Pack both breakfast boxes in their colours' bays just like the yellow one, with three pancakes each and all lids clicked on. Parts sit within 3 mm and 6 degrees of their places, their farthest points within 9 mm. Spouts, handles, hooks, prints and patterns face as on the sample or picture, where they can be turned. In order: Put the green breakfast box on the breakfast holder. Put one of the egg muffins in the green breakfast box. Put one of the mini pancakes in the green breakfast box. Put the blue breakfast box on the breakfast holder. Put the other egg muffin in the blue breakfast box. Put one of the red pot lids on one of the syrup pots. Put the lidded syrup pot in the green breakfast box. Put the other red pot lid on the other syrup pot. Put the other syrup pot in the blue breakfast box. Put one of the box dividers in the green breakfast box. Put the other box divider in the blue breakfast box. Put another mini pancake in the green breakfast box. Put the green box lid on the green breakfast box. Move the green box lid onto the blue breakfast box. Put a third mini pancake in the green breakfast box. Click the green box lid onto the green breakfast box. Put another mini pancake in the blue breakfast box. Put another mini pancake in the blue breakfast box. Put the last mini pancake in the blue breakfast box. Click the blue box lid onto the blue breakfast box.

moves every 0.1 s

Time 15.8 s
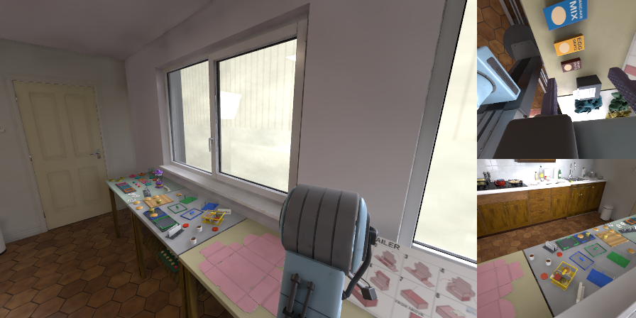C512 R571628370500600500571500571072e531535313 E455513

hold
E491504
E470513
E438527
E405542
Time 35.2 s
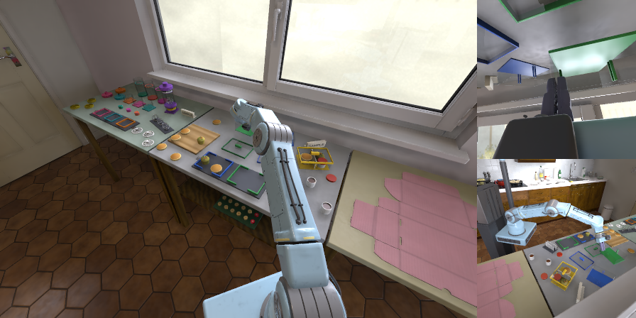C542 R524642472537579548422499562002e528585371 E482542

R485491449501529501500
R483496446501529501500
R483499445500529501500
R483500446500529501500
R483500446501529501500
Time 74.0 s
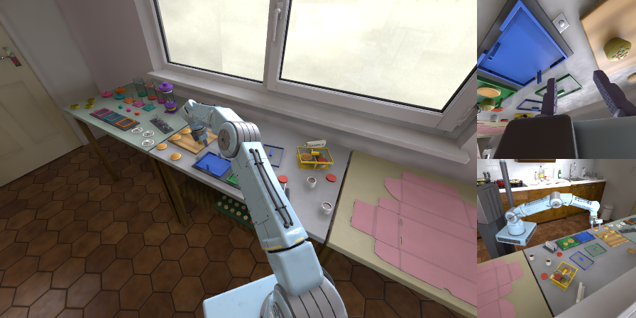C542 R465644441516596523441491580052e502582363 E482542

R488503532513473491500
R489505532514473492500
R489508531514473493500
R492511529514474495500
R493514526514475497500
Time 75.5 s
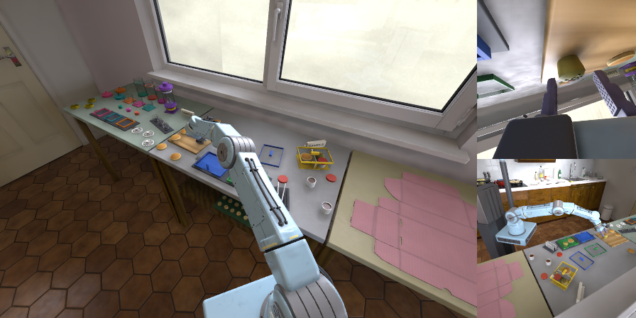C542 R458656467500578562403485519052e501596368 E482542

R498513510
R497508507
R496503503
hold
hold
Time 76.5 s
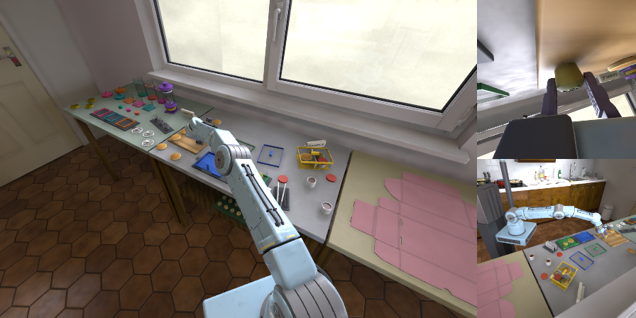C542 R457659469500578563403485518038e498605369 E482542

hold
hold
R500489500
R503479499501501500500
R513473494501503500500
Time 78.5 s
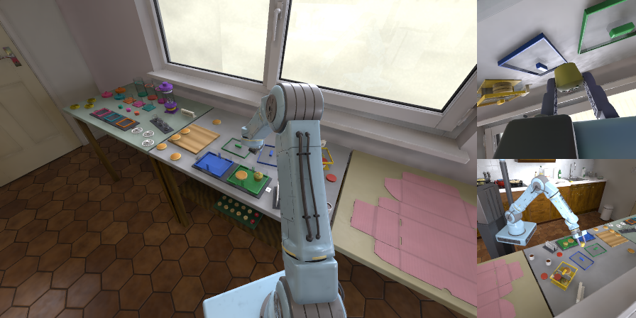C542 R532646432525578558417486555037e532550348 E482542

R549501476499507500500
R548501477499508500500
R548501477500508500500e519491490
R548503476500507500500
R547508476500507500500
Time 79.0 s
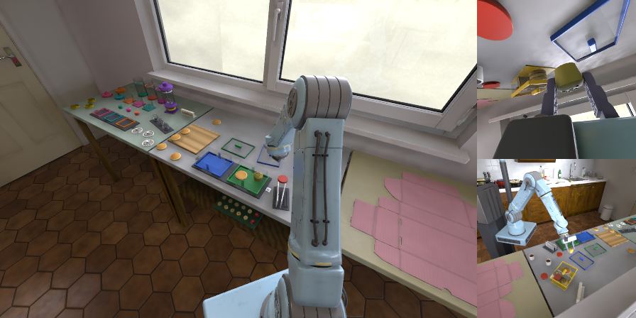C542 R557647419532578553426486565037e541544342 E482542

R541516479500507500500
R530520485500506500500
R515520493
R503514498
R501507499
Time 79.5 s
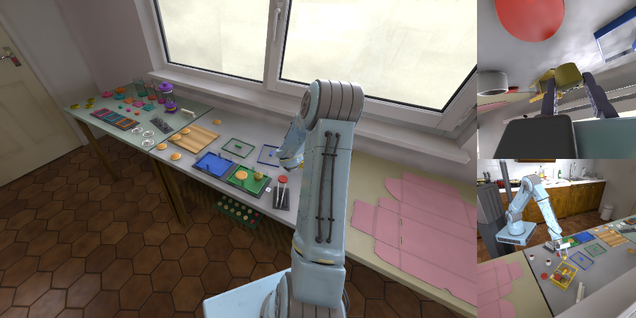C542 R568656414535578551430485570037e549547345 E482542

R500502499499501500500
hold
R500500501500500500500
hold
R500500500
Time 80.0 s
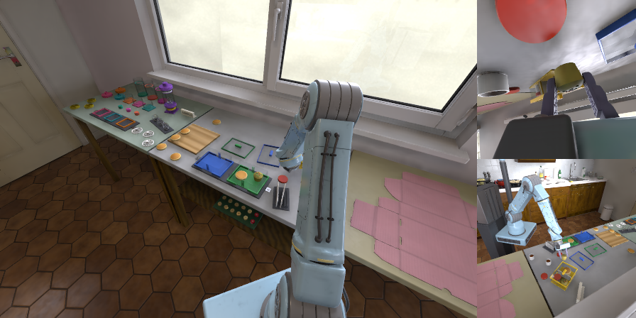C542 R568656414536579551431486571037e549547345 E482542

hold
R500502500499500499500
R501507501497499499500
R501511502497499499500
R500513501
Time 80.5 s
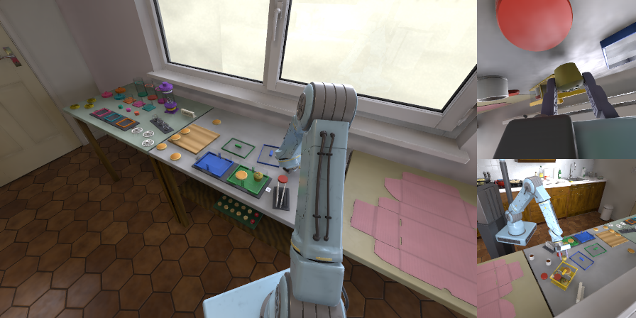C542 R568659414536580548430489571037e548549347 E482542

R500511500
R500507500
R500503500
R500501500500500500516
hold
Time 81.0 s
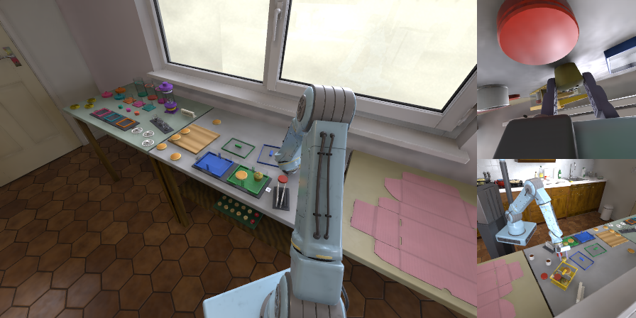C542 R568662414536580548430489570039e549551349 E482542

hold
hold
hold
hold
R501499498
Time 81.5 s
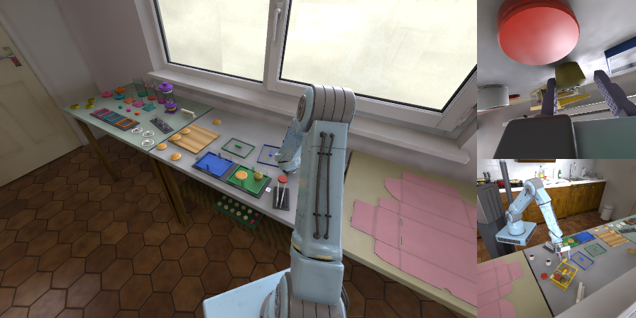C542 R569662414536580548430489571053e549551349 E482542

R501497497
R501488497
R500481499499502501500
R500484500499509502500e494492492
R501492500499516502500e503499498
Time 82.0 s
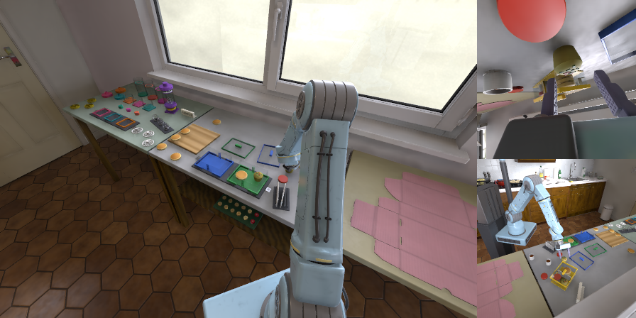C542 R569656413539581544437488577053e547547345 E482542

R502496498498521503500e505502502
R501495497498525504500e503503504
R500496498498528505500
R500496498498529506500
R499495498498530506500
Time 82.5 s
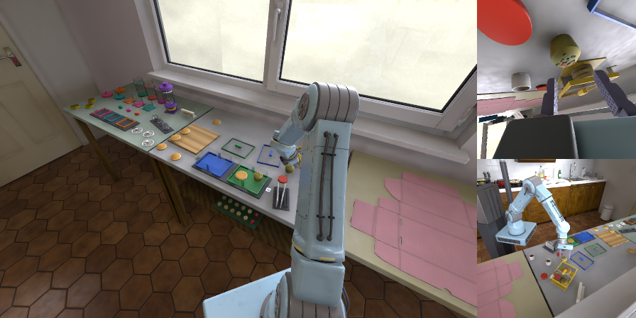C542 R569653412547586520482488598053e549550347 E482542

R499495499499530506500
R498496500500530505500
R498496500501530505500
R497495501502530505500
R498496502502530505500
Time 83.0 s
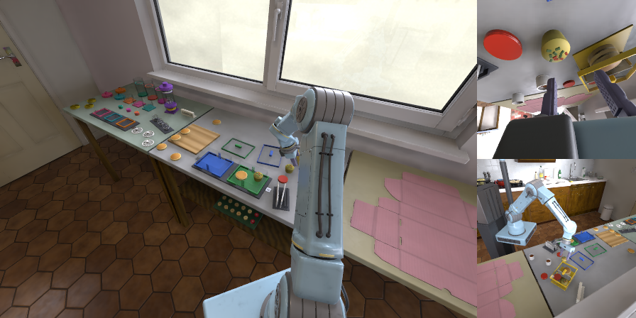C542 R568651412542591495538487592053e550554351 E482542

R497497503503529505500
R497498503503529504500
R497499503504529504500
R496499504504530504500
R496498504504530503500
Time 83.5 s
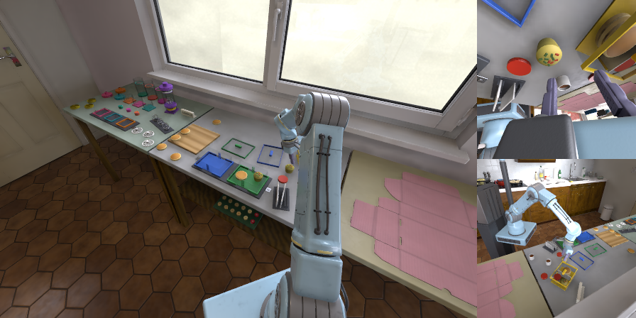C542 R566650414527594482582487556053e551558355 E482542

R496500505505530502500e505507504
R496500505505530502500
R497500505505529502500
R496500505505529501500
R496501505506529500500
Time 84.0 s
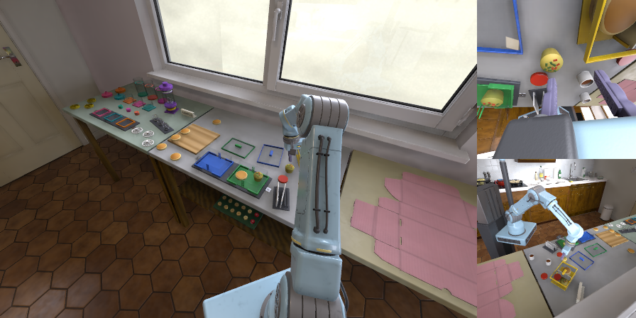C542 R564649417513597480599487502053e552561357 E482542

R496501506506530499500
R497501506505530499500
R497501506505530499500
R498501506505530498500
R497501506505530497500
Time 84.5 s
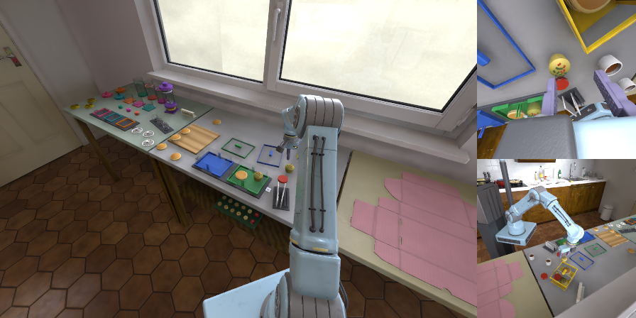C542 R563650420506599484584487447053e550561357 E482542

R497502506505530496500
R498502505504529496500
R498504504503528496500
R499505503503525496500
R500507502502518497500
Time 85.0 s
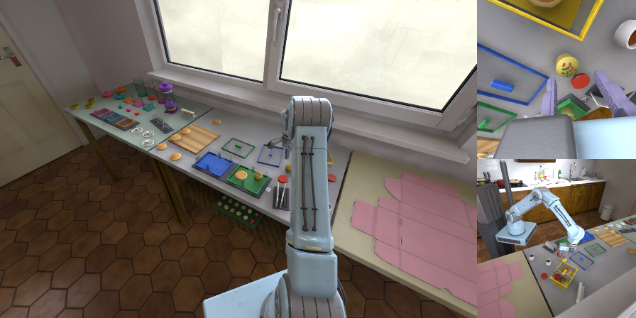C542 R561652422506599488547487413053e545562359 E482542

R500507500501510499500
R500506500500505500500
hold
hold
hold
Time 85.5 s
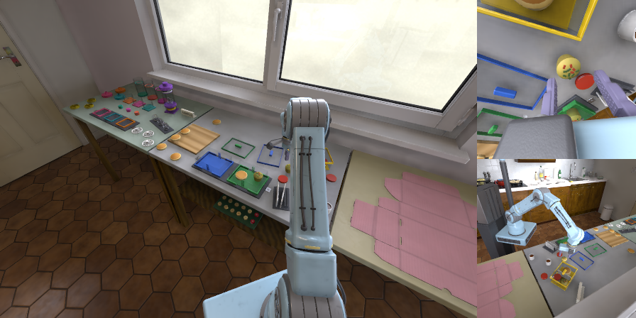C542 R561654422505599488541486410053e545563360 E482542

R500508499500497499500
R499516498500495499500
R499519498500495500500
R501516498e506505503
R502511497500498500500
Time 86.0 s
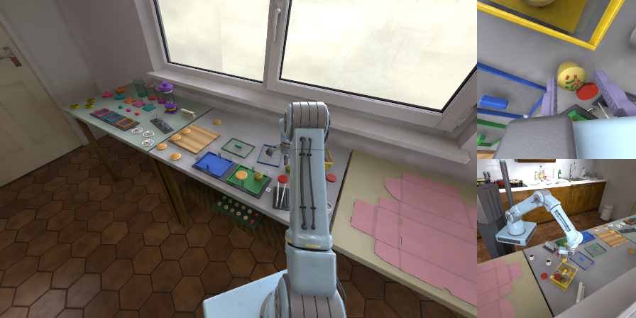C542 R562662421507599488546486412053e545566361 E482542

R502505496500499500500
R501501497
hold
hold
R500500500500500500484
hold
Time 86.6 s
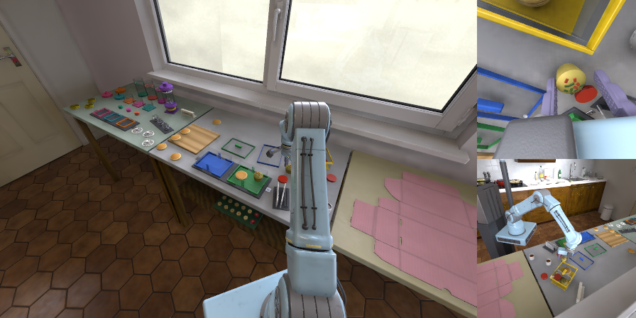C542 R562662421507599488547486413053e546566361 E482542

hold
hold
R500500500500500500494
hold
hold
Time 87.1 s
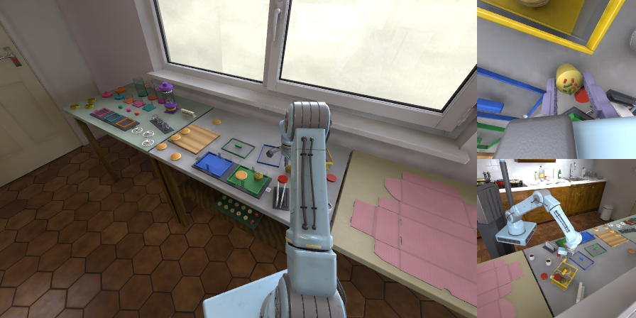C542 R562662420507599488547486413036e546566361 E482542

hold
R499489500500498500500
R498477501500495500500
R493462501501490500500
R487456501500486500500
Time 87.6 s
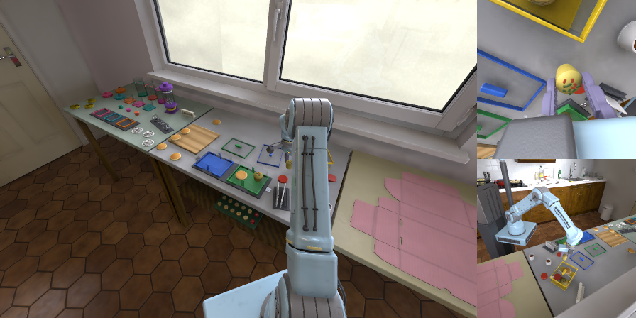C542 R561654421508599489553487417035e545561358 E482542

R474457501500483500500
R462467502500483500500
R452478503500482500500
R448489503500482500500
R446497504500483500500
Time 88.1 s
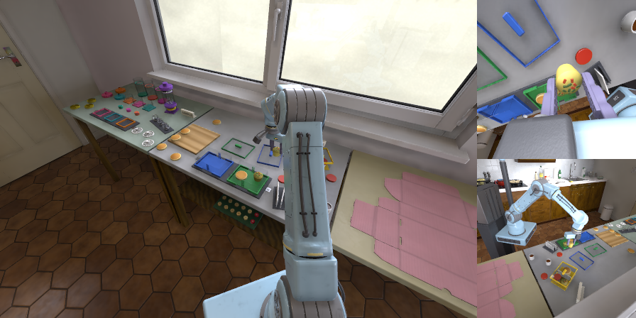C542 R540638422511599492578487438035e535554352 E482542

R446499504500483500500
R445500504500482500500
R445501503500482500500
R445501503500482500500
R446501503500483500500
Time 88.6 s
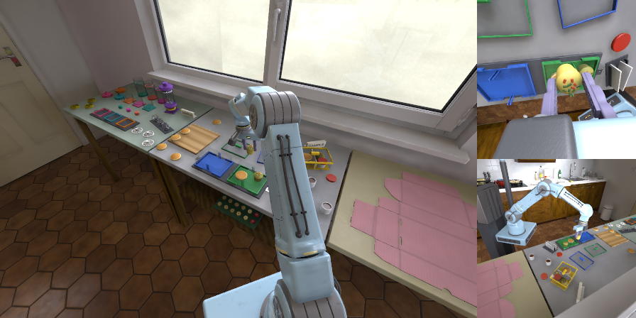C542 R511638424513599496593486467035e522557353 E482542

R446500504500483500500
R445502503500483500500
R448508503500483500500e477519507
R454513503500484500500
R471516503500489500500
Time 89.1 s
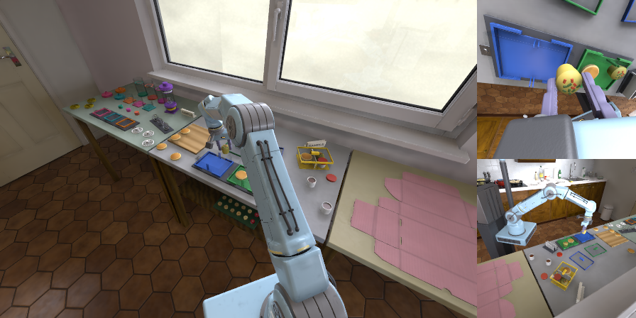C542 R483640426514599500599486498035e509565356 E482542

R487516501501494500500
R497511501
R500505500500499500500
hold
hold
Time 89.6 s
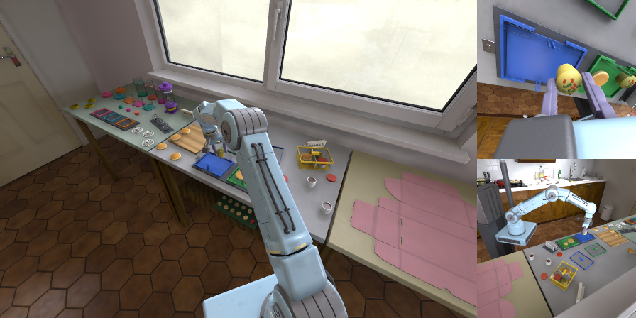C542 R479645426514599502599486504035e506568357 E482542

hold
R501504500500501499500
R502509500499502498500
R501514500499501498500
R500517500
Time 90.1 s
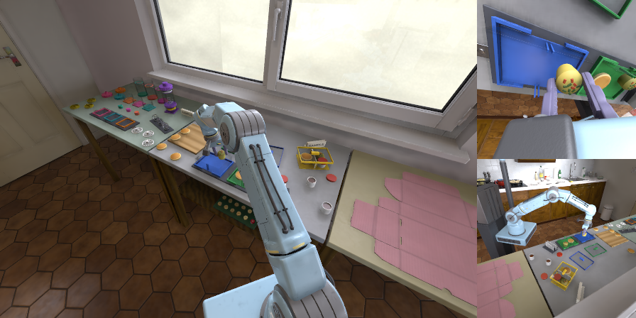C542 R480650426517599501599483502035e505570358 E482542

R501519500
R502520500
R502516500
R501513500
R501509500
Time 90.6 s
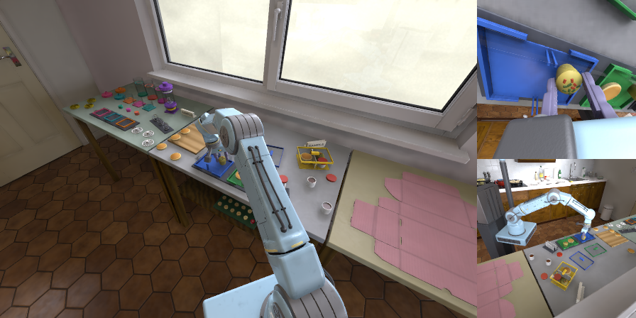C542 R480659426517599501599483502035e505574360 E482542

R501506500
hold
R500500500500500500506
hold
hold
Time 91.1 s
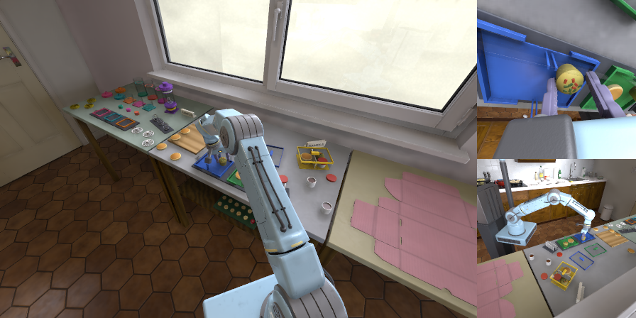C542 R481659426517599501599483502041e505575361 E482542

hold
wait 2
R499498499
R498494499
R498486499500501499500
R501478500500501499514
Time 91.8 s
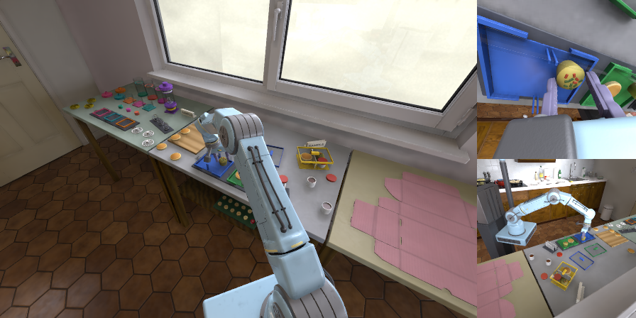C542 R480656426517599501599483502041e505573360 E482542

R512472498500500501500
R526470496
R540477493500501502500
R545488492500501502500
R551495492500500502500
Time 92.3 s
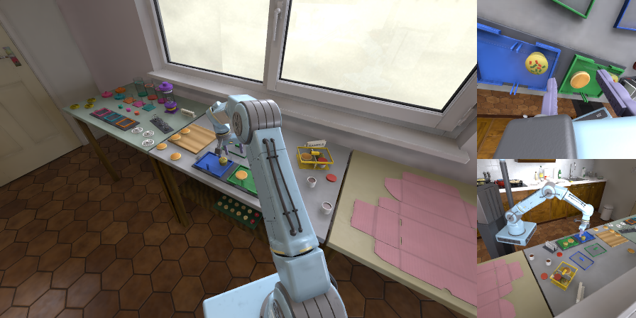C542 R495644423515599501599485501055e515560355 E482542

R552497491500500502500
R551499491500501502500e534484493
R551500491e534486493
R552500491499501502500e531488493
R550500491e529489492
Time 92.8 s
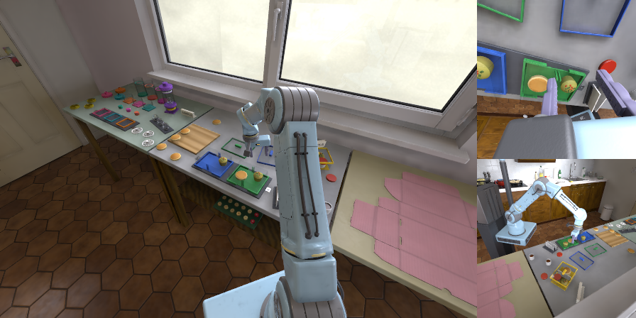C542 R523644418511599500599489500055e533552350 E482542

R551500491500500502500
R551500491500500502500
R551500491500501502500
R551500491
R552500491500501501500
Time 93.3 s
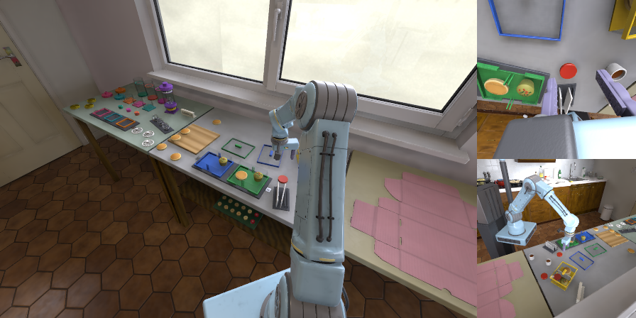C542 R550644413508600500600492499055e549548346 E482542

R551500491500500502500
R551500491500500502500
R550500491500501502500
R550500491500501502500
R551501491
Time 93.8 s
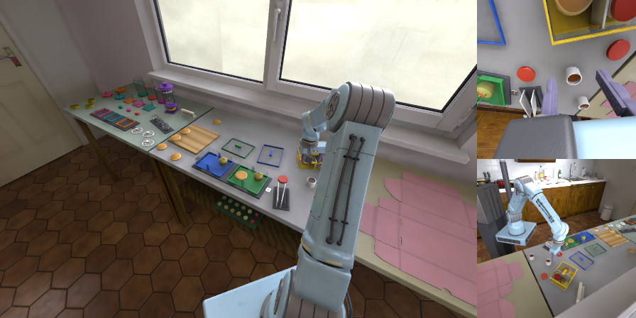C542 R578644408504600500600496498055e564548342 E482542

R551505491500501502500
R548510492
R542519493500500502500
R532527494
R519526497500501501500
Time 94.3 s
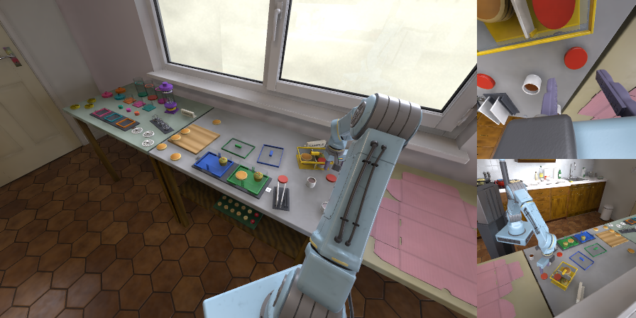C542 R601652404500600500600500498055e578555342 E482542

R507520499
R501511500
hold
R500501500
hold
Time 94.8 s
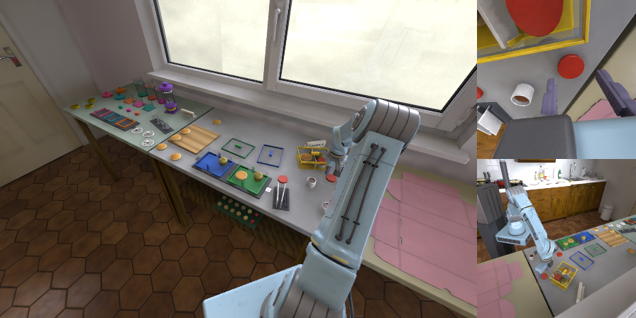C542 R604658404500600500600500497055e580558343 E482542

hold
hold
R500506500
R500512501
R500516501
R500514500e506508503
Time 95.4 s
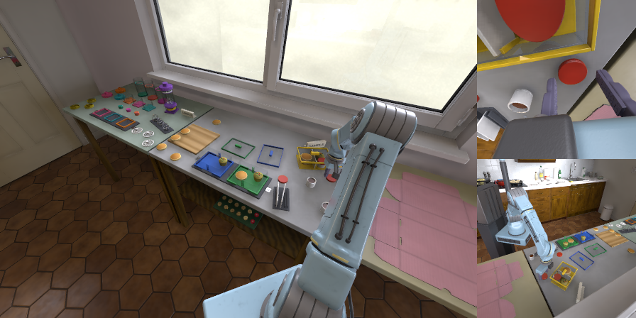C542 R604662404500600500600500497055e581560345 E482542

R501509500
R502504500
hold
hold
R501500500500499500469
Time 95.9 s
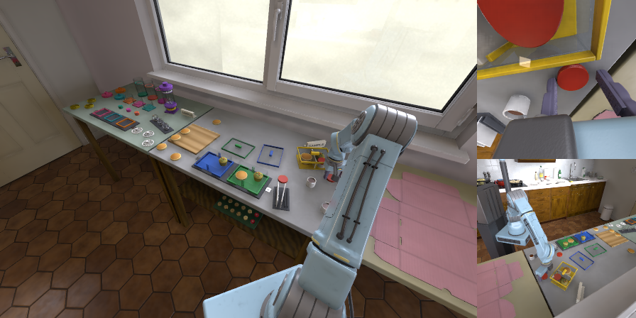C542 R604665404500600500600500497055e583562345 E482542

hold
hold
hold
hold
hold
